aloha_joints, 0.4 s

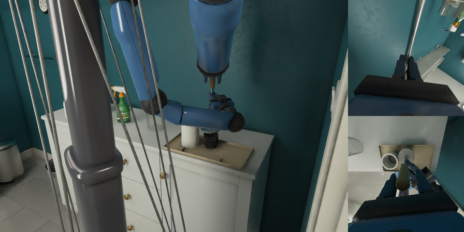R joints -51 50 63 0 -109 -168, 477 263 338, 4 4 -100, 63 -78 0, 50. L joints -25 6 73 -99 -100 100, 486 268 263, 27 94 18, -96 28 0, 12. Torso joints 815. Base. Camera -231 -589 604, 48 80 -37, 85 -52 -2
[-0.431, 0.107, 1.266, -1.723, -1.752, 1.744, 0.13, -0.882, 0.869, 1.098, -0.008, -1.911, -2.939, 0.53, 0.815, 0.000, 0.000, 0.000]

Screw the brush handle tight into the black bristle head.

[-0.432, 0.104, 1.269, -1.723, -1.751, 1.744, 0.00, -0.875, 0.970, 0.899, -0.002, -1.868, -2.943, 0.53, 0.815, 0.000, 0.000, 0.000]
